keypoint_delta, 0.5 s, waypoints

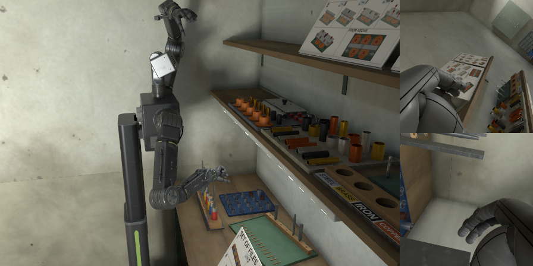R 123 779 1570, 82 52 25, -18 -18 97, 33, tips 12 16 104, 20 62 105, 6 62 105, -8 34 55, -18 33 50. L -57 27 1517, 40 80 -46, -34 59 73, 81, tips 13 10 103, 18 -89 104, 3 -90 105, -11 -90 102, -24 -88 86. Base. Camera 1816, -1 32 95, 100 2 0

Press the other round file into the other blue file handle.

R662551413494489419528502412t500500500i500500500m500500500r500500500l500500500 L501500500499500499499500499 B500500500
